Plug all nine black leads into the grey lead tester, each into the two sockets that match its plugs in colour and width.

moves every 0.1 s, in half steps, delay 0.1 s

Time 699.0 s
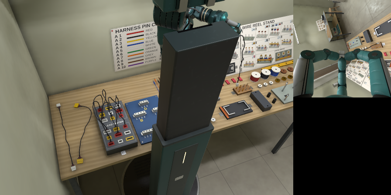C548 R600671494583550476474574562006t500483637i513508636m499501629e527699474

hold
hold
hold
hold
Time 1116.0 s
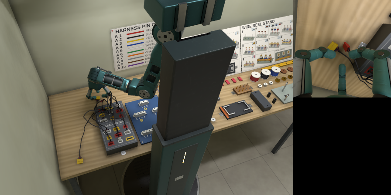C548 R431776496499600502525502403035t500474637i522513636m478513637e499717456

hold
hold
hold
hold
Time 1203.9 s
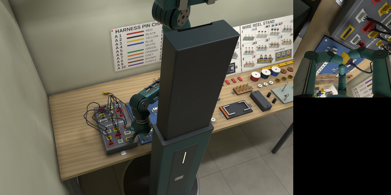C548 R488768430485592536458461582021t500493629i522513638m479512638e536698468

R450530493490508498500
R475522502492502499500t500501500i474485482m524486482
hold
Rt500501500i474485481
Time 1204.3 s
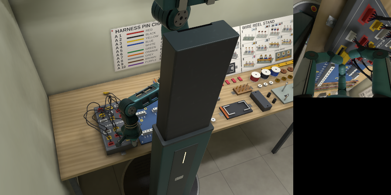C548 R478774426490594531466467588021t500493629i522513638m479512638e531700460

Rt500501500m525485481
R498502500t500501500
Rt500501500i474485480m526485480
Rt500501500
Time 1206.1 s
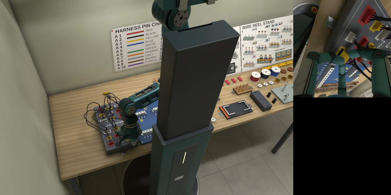C548 R478774426489595531466467588018t500497629i522512639m479512640e532700460

hold
Rt500501500
R500502500
R500506498506500501500
R501512494509500504500i472484479m527484478
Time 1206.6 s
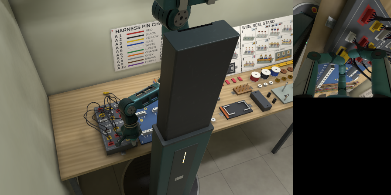C548 R478774426489595531466467588018t500497629i522512640m479512640e532700460

R499512492t500499501i473484480m527485480
R501510494i473485480m526485480
R501506494491500494500i474485481m526485481
R501502494479500490500
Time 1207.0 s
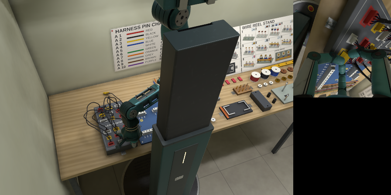C548 R478776426487593535467463587018t500497629i522512640m479512640e530700460

R503502492472500489500i474485482
R503502492468500486500t500499501m525485482
R501500494468500486500i475485482
R501500494470500488500
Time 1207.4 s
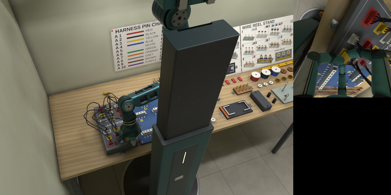C548 R478775425495598518465482592018t500497630i521512640m479512641e533700458

R501502494479500492500i475486482m525486482
Ri476486483m524486482
hold
Rt500499500
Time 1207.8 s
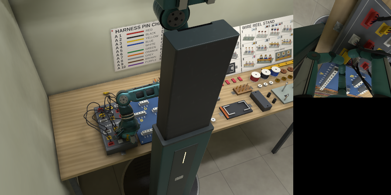C548 R478775425500600503465497594019t500496630i521512640m479512641e534700454

R503504492502498498500m524486483
R501504494516496503500
R501504494529494507500t500501500i475485482m525485482
R501506492537494511500t500502499i474485481m526485480
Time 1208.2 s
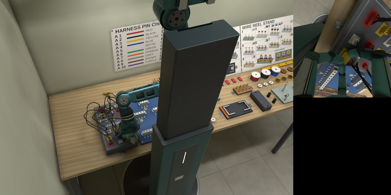C548 R478775425499600509464491593019t500495630i521512640m479512641e533700455

R502506490534498512500
R501504492523500508500
R501504492t500499501i475486482m525486482
R501504492498500498500
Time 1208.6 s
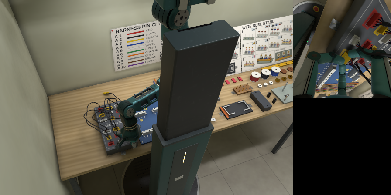C548 R478776425491594532464467587018t500497630i521512640m479512641e529701459

R501502492491502494500i476486483m524486483
R502500490483502491500t500499500
R504502489479502490500t500499500i477486484
R504502489479502490500
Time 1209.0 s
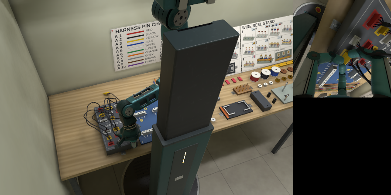C548 R478775424494596527464473589019t500496631i521512641m479512641e529701458

R504502491481502490500i476486483m524486482
R501502494489502494500t500501500i475485482m525486482
Rt500501499i475485481m525485481
Rt500501499
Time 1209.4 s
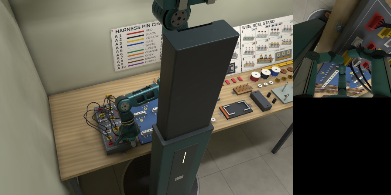C548 R478775423500599515465485592019t500495630i521512641m479512641e531701456

hold
R503504496498500500500i475486482
R503504494497500504500t500500501
R503506492495500507500
hold
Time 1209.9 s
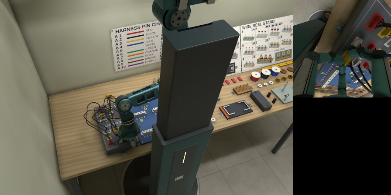C548 R478775423499599515465485593019t500496630i521512641m479512641e531701457

R501506492494500501500m525486482
R501508492494500499500t500499500i476486483m524486483
R501508494494500497500
R501508496i477487484m523486483
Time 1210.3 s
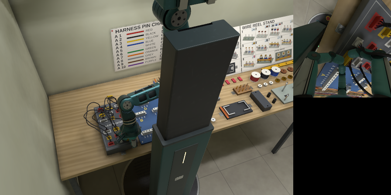C548 R479776422496599512466488593019t500496631i521512641m479512641e533700457

R500510498i476486483m524486483
Rt500501500m525486482
Rt500501499i475485482m525485481
Rt500501499
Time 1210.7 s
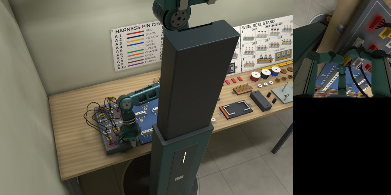C548 R479776422497599511466489593019t500496630i521512640m479512641e533700457

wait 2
R500510498i475486482
R500512500m525486482
R500514500
R500516500
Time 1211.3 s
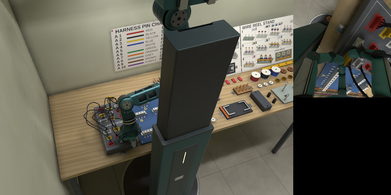C548 R479776422497599511466489593019t500496630i521512640m479512641e533700457

R500518502m526485481
R500520502i475485482
R500522502
R498522502i474485481m527485480
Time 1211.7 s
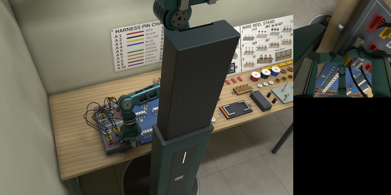C548 R479777422496599510467489594019t500496630i521512640m479512641e533700457

R498522502t500501500
R498524502
hold
Ri475486482
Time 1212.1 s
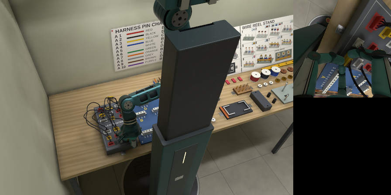C548 R479777422495599510467489594018t500497630i521512640m479512641e534700457

Rt500499500m526485481
Ri476486483
R498522502t500499501m525485482
R498516502501498494500t500494503i482490488m519489487
R498512502501498496500t500484506i494496494m507496493
R498510500t500479506i502501496m499501495
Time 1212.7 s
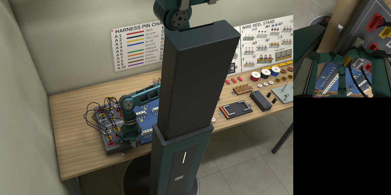C548 R479777422494599510468488594020t500495631i521512640m479512641e534700458

Rt500484504i503502497m498501496
R500506500499498496500t500492501m498501497
Rt500497500i503502500m498501498
Ri503502501
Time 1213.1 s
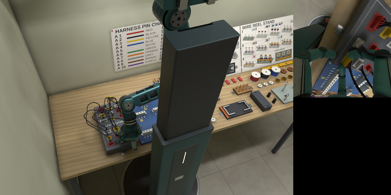C548 R479777422494599510467489594036t500474637i522513635m477513636e534700458

Rm500500501
Ri503502502
hold
Ri503502503
R498498500
R498492500500500500500i504502503
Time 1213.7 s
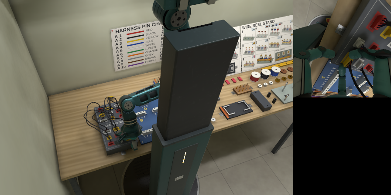C548 R479777422495599510467489594038t500473637i523513635m476514637e534700458

R498490502
R497486504
R497484506508500499500
R499486508514500501500i500500499
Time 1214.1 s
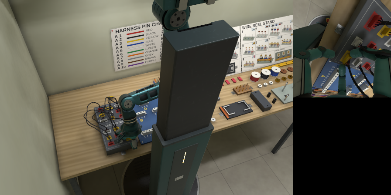C548 R478775423494599510467489594040t500473637i526515638m476514637e535700458

R497492506
R498498502i499499499
hold
Ri499499500
